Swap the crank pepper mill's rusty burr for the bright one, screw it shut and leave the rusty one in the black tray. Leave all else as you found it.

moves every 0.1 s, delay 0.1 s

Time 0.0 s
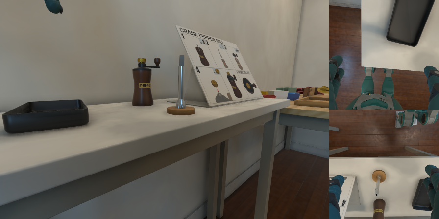C510 R524459319501600500425501433126t500425646i512574647m488574647e593420301 L448473296499600500575500566126t500575645i512426647m488426647e405428237

hold
R500497500 L500497500
R500491499e501487491 L500491499e499500502
R501484499501500501500e501475486 L501483499e499496503
R501478499e501469485 L501477499501500501500e501489502
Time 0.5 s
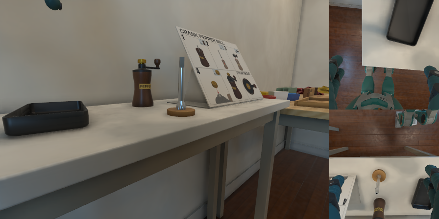C510 R524459318500600500425501433126t500425646i512574647m488574647e593420299 L448472296499600500575500566126t500575645i512426647m488426647e405430237

R501473499e499467485 L501472499e503484501
R501473499e499468486 L501473500e504482499
R500477499e500470489 L500477500e504481498
R500478499501500501500e500470489 L500478499500500500500e505481497
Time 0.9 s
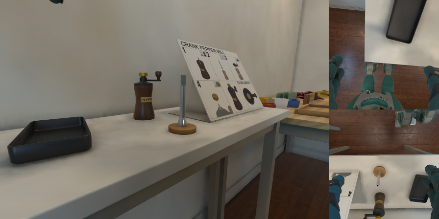C510 R525458317500600501425501433126t500425646i512574647m488574647e594417291 L449470294498600501575501566126t500575645i512426647m488426647e408433236

R501478499e501470489 L501478499501500501500e505480496
R501478499e500469489 L501478500e507479495
R500479500e498468488 L500479500e508479494
R500481500e497468488 L500482500e508481494
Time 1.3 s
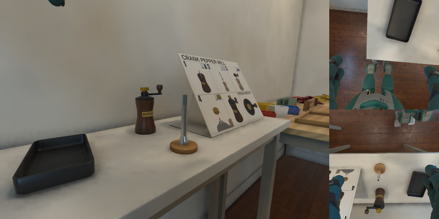C510 R527460315499600502425501433126t500425646i512574647m488574647e595415285 L450472293497600502575501566126t500575645i512426647m488426647e411436233

R499482501e496468487 L499483500e510483494
R499485502500500500500e494468489 L499486501499500499500e511485493
R498492502499500499500e493472493 L498495502e512490494
R497501503499500499500e493485500 L497503503499500499500e506499497
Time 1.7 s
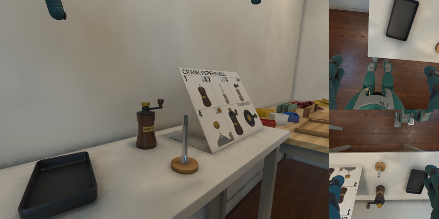C510 R527465315500600501425501433126t500425646i512574647m488574647e593413279 L451477292498600501575501566126t500575645i512426647m488426647e416441230

R498504503 L498506502
hold
hold
R501497498500500500500
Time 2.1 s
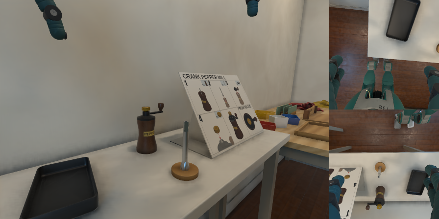C510 R526468316501600500425501433126t500425646i512574647m488574647e592412279 L450482293499600500575501566126t500575645i512426647m488426647e418444229

R501499499 L501498499500500500500 B500499501
B499495511
B498487527
B497480541
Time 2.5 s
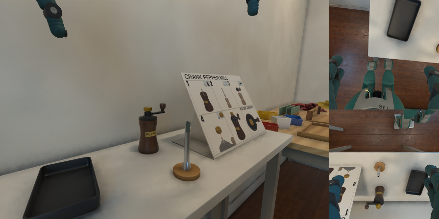C510 R526468316501600500425501433126t500425646i512574647m488574647e592412279 L450482293500600500575500566126t500575645i512426647m488426647e418443230

B497477546
B498480540
B499487525
hold
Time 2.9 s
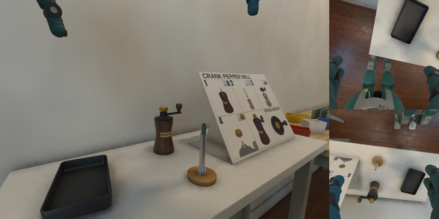C510 R526468316501600500425501433126t500425646i512574647m488574647e591412278 L450481293499600500575501566126t500575645i512426647m488426647e417443229

hold
hold
hold
R501500501
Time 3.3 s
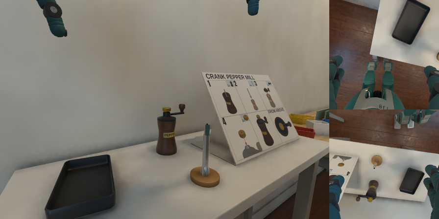C510 R526468316501600500425501433126t500425646i512574647m488574647e592412280 L450481293499600500575501566126t500575645i512426647m488426647e418443230

hold
hold
hold
R500500500 L500500500
